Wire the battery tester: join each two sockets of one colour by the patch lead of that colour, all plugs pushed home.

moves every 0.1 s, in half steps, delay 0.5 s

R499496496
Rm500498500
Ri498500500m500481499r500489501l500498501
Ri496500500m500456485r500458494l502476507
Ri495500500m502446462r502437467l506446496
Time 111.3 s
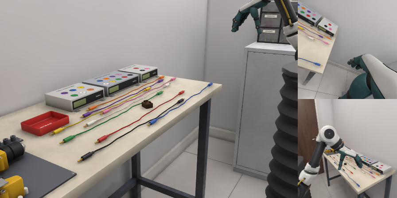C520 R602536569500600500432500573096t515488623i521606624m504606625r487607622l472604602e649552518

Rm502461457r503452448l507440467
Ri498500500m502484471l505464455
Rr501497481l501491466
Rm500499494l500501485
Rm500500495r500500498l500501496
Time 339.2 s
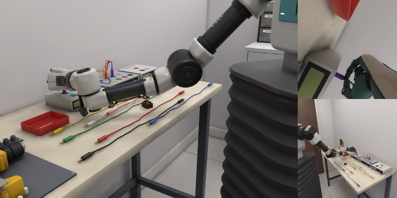C520 R419576514488523597401499488000t518537607i520553610m506545563r490543556l478542551e527554474

R503496497498500499500
Rt501508496i501493495
Rt501503499i501498498m500501498r499501498l500501498
Rt501501500i500501500m500500498l500500499
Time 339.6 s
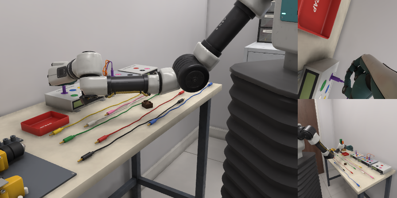C520 R423574502488548587401500486000t517540605i520549608m506546562r490543556l478542551e531557470

R502496499t514506502i498514508m500496507r500499501l500500499
Rt534520498i498550513m499501538r500494522l502496507
Rt541534487i503578498m497542562r498516556l500501535
Rt530544475i508571480m497600538r492570559l490535553
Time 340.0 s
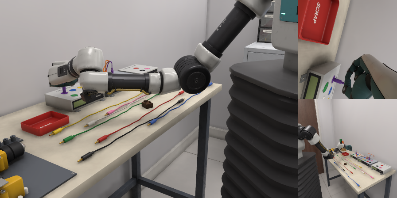C520 R424574500488552585401500486000t517540605i520550607m506546562r490543556l478542551e531557469

Rt507544469i508539477m497602500r493602520l482582528
Rt492531477i504514487m502562477l483574501
Rt493515490i501501499m502513491l491539484
Rt497501502i501493507m502485511
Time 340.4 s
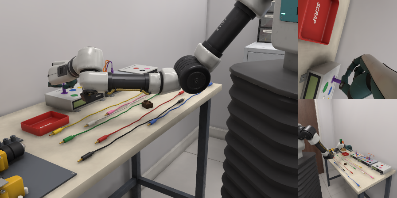C520 R424574500488552585401500486000t534547608i518571619m507540575r490540560l478541551e531557469

Rt497490512i502485513m501433519r502468516l500492506
Rt487484517i503480515m501400484r505415506l507449513
Rt476481515i502478514m501417449r507404462l516422486
Rt476489508m501464442r505441438l514438458
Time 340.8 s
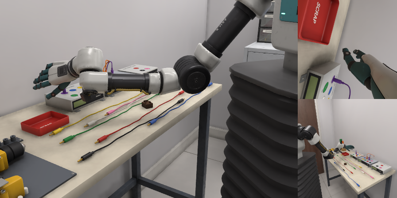C520 R424574500488552585401500486031t561599576i526642599m503648608r483633609l462610597e531557469

Rl512476454
Ri499496502l503498477
Rt502491501r500501496
R505498495498500499500t501496500m500500499l500500498
